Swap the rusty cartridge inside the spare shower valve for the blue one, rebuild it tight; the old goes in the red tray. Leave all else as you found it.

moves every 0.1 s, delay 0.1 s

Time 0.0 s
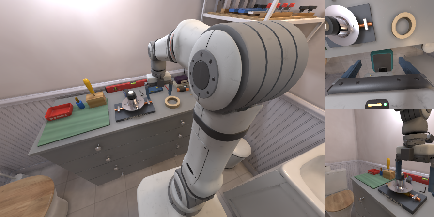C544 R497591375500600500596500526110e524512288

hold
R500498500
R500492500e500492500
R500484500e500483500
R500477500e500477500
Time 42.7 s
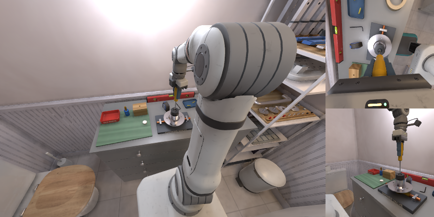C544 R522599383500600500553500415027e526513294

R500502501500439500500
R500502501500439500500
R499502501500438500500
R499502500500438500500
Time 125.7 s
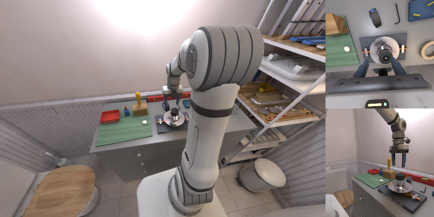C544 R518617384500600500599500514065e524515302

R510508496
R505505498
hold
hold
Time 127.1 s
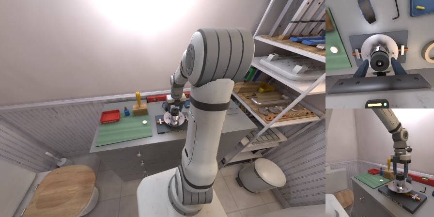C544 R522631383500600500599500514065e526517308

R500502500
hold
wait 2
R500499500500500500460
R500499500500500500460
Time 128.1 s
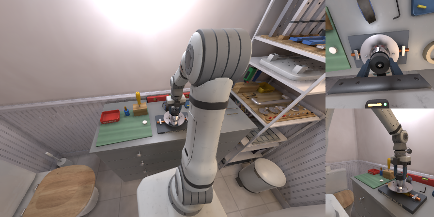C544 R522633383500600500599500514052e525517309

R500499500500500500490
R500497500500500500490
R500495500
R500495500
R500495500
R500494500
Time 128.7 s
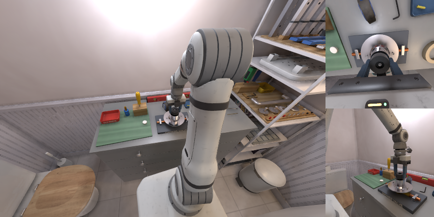C544 R522631383500600500599500514052e525517308

R500490500
R499483499
R491481496
R479485492
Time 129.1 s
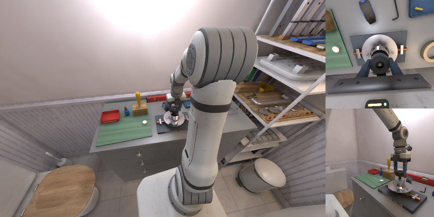C544 R522627383500600500599500514052e526516305

R465494487500499500500
R455504483
R450511480499498501500
R449515480500498501500
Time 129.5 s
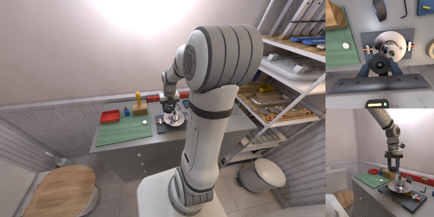C544 R509624378501600500599499515052e523515301

R450519480500498501500
R451521481500498501500
R454526482
R457532484500498500500
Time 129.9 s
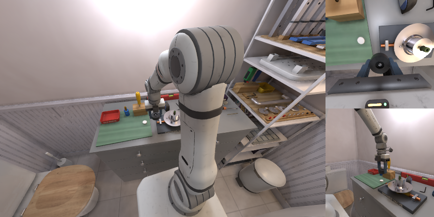C544 R488631370500600500598500518052e516516302

R464538486
R473544489
R484542494
R494534497
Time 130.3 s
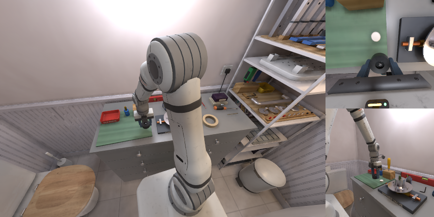C544 R473647365501600500598499520052e506520310

R499523499500500501500
R500514500
R500508500
hold
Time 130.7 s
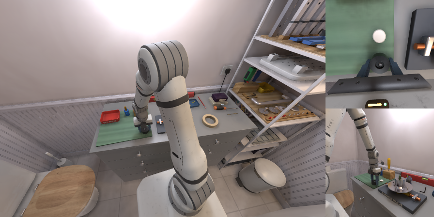C544 R471658364500600500598500520052e501524317

hold
R501501500500500500520
hold
hold
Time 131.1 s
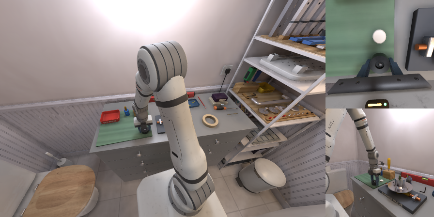C544 R471659364500600500598500520055e500525317

R500500500
hold
hold
R500498500
R500490500
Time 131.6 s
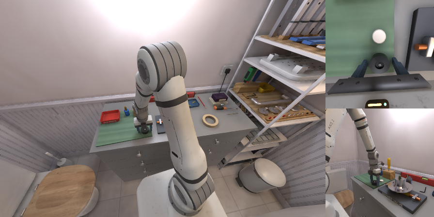C544 R471659364500600500598500520072e500525318

R500479500
R501464500
R504454501
R510449504
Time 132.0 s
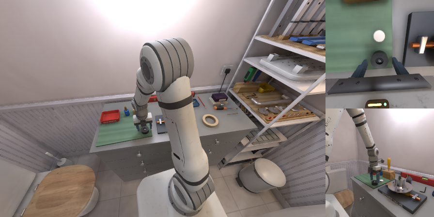C544 R471651364500600500598500520072e504521312

R517450507
R527457511499501500500
R536465514
R544476517500502500500
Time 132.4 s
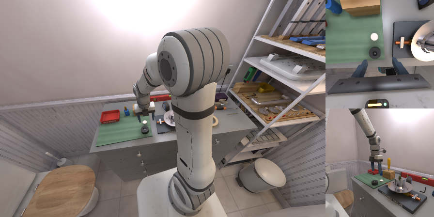C544 R478630367500600500598500520072e514516301

R548485519
R551493520500502499500
R551498520500502499500
R551502519500502499500
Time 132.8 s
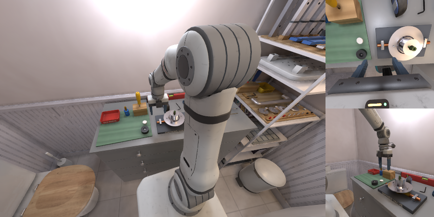C544 R498623374499600500599501517072e521514298

R548504518500502499500
R540506516
R529507512
R517507507
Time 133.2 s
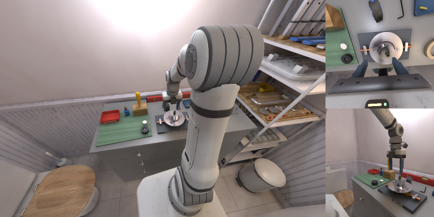C544 R517624381499600500599501515072e525515302

R509506503
hold
R501501500
hold
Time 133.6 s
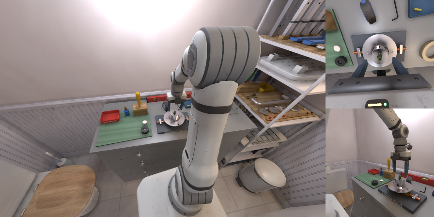C544 R523626383500600500599500515072e526516305

hold
hold
R500510500
R500521500
R500526500
